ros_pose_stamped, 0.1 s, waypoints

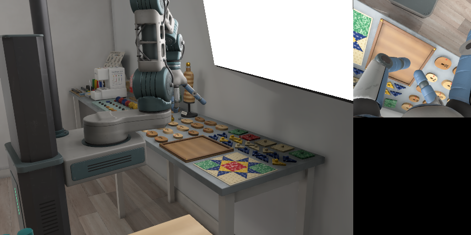R 407 116 188, 0 0 -100, 38 92 0, 17, tips 0 -18 157, 125 0 138, 0 18 157, -125 0 138. Base. Camera -300 -936 465, 55 80 -24, 82 -57 -3
pose: {position: {x: 0.4073, y: 0.1162, z: 0.1877}, orientation: {x: -0.196, y: -0.981, z: 0.002, w: 0.001}}
gripper: {position: 0.0168}
thumb: {thumb_x: 0.0000, thumb_y: -0.0180, thumb_z: 0.1574}
index: {index_x: 0.1246, index_y: 0.0000, index_z: 0.1375}
middle: {middle_x: 0.0000, middle_y: 0.0177, middle_z: 0.1574}
ring: {ring_x: -0.1246, ring_y: 0.0000, ring_z: 0.1376}
base: {forward: 0.0000, left: 0.0000, turn_left: 0.000}

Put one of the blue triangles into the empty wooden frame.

pose: {position: {x: 0.4069, y: 0.1168, z: 0.1881}, orientation: {x: -0.193, y: -0.981, z: 0.000, w: 0.000}}
gripper: {position: 0.0171}
thumb: {thumb_x: 0.0000, thumb_y: -0.0181, thumb_z: 0.1569}
index: {index_x: 0.1241, index_y: 0.0000, index_z: 0.1376}
middle: {middle_x: 0.0000, middle_y: 0.0176, middle_z: 0.1571}
ring: {ring_x: -0.1241, ring_y: 0.0000, ring_z: 0.1376}
base: {forward: 0.0287, left: -0.0010, turn_left: -0.073}
